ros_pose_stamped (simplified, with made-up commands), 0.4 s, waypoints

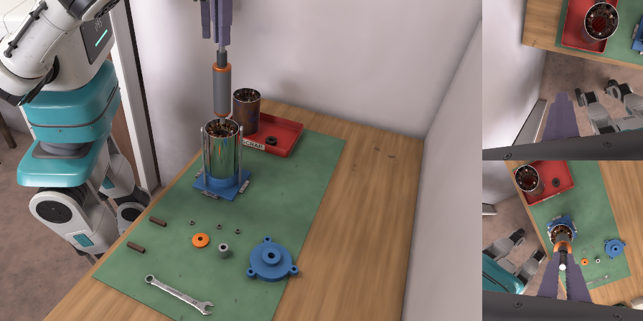R 452 -115 442, 0 1 -100, 54 -84 -1, 12. L 393 275 302, 0 0 -100, -12 -99 0, 0. Base. Camera 471 -867 737, 3 76 -65, 100 -2 2
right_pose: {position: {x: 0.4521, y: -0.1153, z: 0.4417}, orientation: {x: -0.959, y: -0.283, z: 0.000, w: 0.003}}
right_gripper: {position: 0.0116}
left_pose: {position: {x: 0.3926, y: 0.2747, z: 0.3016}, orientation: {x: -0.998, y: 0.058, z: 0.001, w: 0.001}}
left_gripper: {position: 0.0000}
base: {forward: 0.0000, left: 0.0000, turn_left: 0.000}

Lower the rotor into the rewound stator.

right_pose: {position: {x: 0.4480, y: -0.1094, z: 0.4224}, orientation: {x: -0.958, y: -0.286, z: 0.000, w: 0.000}}
right_gripper: {position: 0.0002}
left_pose: {position: {x: 0.3919, y: 0.2742, z: 0.3019}, orientation: {x: -0.998, y: 0.058, z: 0.000, w: 0.001}}
